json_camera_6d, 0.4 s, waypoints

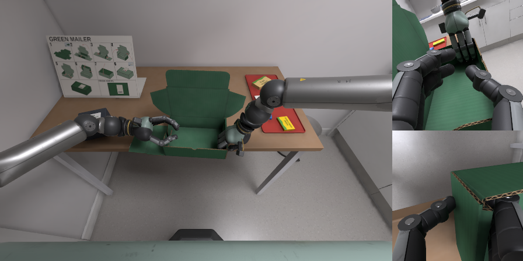R 122 76 678, -29 57 77, -96 -21 -21, 3, tips 0 -10 142, 23 11 145, 0 11 145, -23 10 145. L -83 4 611, 100 9 4, -8 97 -23, 14, tips 0 20 145, 23 -12 147, 0 -12 146, -23 -28 147. Base. Head 0 52. Camera 1407, 0 -61 -79
{"right": {"position": [0.122, 0.076, 0.678], "rotation": [-0.043, 0.798, -0.602, -0.957, -0.206, -0.205], "gripper": 0.003, "thumb": [0.000, -0.010, 0.142], "index": [0.023, 0.011, 0.145], "middle": [0.000, 0.011, 0.145], "ring": [-0.023, 0.010, 0.145]}, "left": {"position": [-0.083, 0.004, 0.611], "rotation": [0.064, -0.230, -0.971, -0.076, 0.969, -0.235], "gripper": 0.014, "thumb": [0.000, 0.020, 0.145], "index": [0.023, -0.012, 0.147], "middle": [0.000, -0.012, 0.146], "ring": [-0.023, -0.028, 0.147]}, "base": [0.000, 0.000, 0.000], "head": [-0.003, 0.909]}

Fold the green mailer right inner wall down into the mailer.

{"right": {"position": [0.120, 0.076, 0.677], "rotation": [-0.042, 0.798, -0.601, -0.957, -0.206, -0.206], "gripper": 0.000, "thumb": [0.000, 0.011, 0.130], "index": [0.023, -0.004, 0.138], "middle": [0.000, -0.003, 0.139], "ring": [-0.023, -0.005, 0.138]}, "left": {"position": [-0.081, 0.000, 0.605], "rotation": [0.069, -0.144, -0.987, -0.083, 0.985, -0.150], "gripper": 0.000, "thumb": [0.000, 0.014, 0.145], "index": [0.023, -0.004, 0.147], "middle": [0.000, -0.004, 0.147], "ring": [-0.023, -0.020, 0.147]}, "base": [0.000, 0.001, 0.000], "head": [-0.003, 0.909]}
